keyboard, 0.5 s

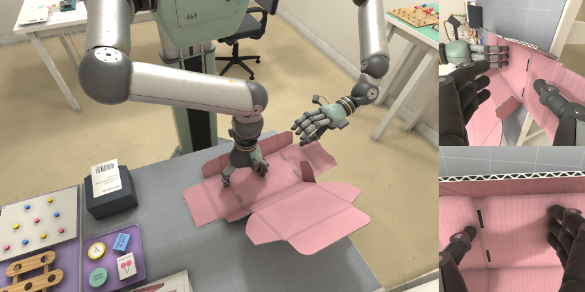R 60 667 434, 0 100 0, 89 -1 46, 99, tips 0 -59 145, 23 58 146, 0 58 146, -23 58 146. L 255 613 545, -81 44 -38, 39 90 19, 60, tips 0 39 145, 23 -38 147, 0 -38 147, -23 -38 147. Base. Camera 686, -2 77 64, 100 2 0

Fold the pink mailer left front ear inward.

R> x3 thumb 0 -1 1 middle 0 1 0 L> a32 f8 w33
